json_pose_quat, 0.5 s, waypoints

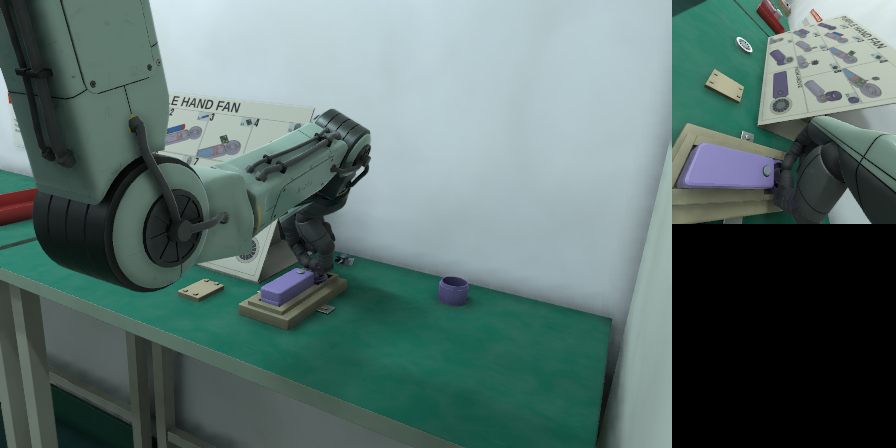R 575 126 33, 22 -14 -96, 43 90 -3, 0, tips 21 46 125, 26 63 126, 8 53 81, -13 50 72. Camera -90 -336 368, 80 51 -30, 55 -83 5
{"arm": {"position": [0.575, 0.126, 0.033], "rotation": [0.126, 0.216, 0.967, -0.043], "gripper": 0.000, "thumb": [0.021, 0.046, 0.125], "index": [0.026, 0.063, 0.126], "middle": [0.008, 0.053, 0.081], "ring": [-0.013, 0.050, 0.072]}}

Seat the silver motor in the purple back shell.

{"arm": {"position": [0.576, 0.123, 0.011], "rotation": [0.124, 0.215, 0.968, -0.049], "thumb": [0.024, 0.060, 0.121], "index": [0.028, 0.054, 0.124], "middle": [0.008, 0.053, 0.080]}}
